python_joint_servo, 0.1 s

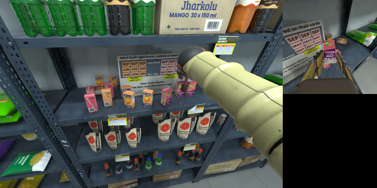R joints 6 -21 15 95 -37 41 44, 580 -167 159, 72 -47 -51, -55 -84 0, 45. Torso joints 37. Base. Head -10 32. Camera 62 175 400, 83 -15 -53, -17 -98 0
arm.servo_j([0.107, -0.366, 0.259, 1.660, -0.640, 0.713, 0.772])
arm.gripper.move(0.045)
torso.move(0.037)
base.move(0.000, 0.000, 0.000)
head.move(-0.174, 0.559)

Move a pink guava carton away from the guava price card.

arm.servo_j([-0.002, -0.379, 0.256, 1.662, -0.644, 0.750, 0.789])
arm.gripper.move(0.036)
head.move(-0.176, 0.561)
